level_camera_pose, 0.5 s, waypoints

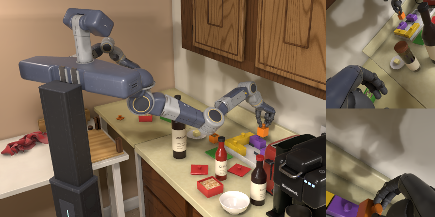R 447 824 1692, -1 100 0, 93 1 37, 12, tips 15 34 124, 24 63 125, 6 61 125, -10 43 56, -22 42 51. L -178 646 1860, -1 100 0, -98 -1 -19, 22, tips 15 -28 125, 24 -66 125, 7 -65 126, -10 -40 66, -22 -39 60. Base. Camera 971, -2 39 92, 100 5 0
R612706673499600500593501537012t500500500i500500500m500500500r500500500l500500500 L455662715499600500402499481022t500500500i500500500m500500500r500500500l500500500 B500500500

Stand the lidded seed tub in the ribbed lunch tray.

R627708651499600500593501536000t501511497i499496499m500495498 Lr500499499
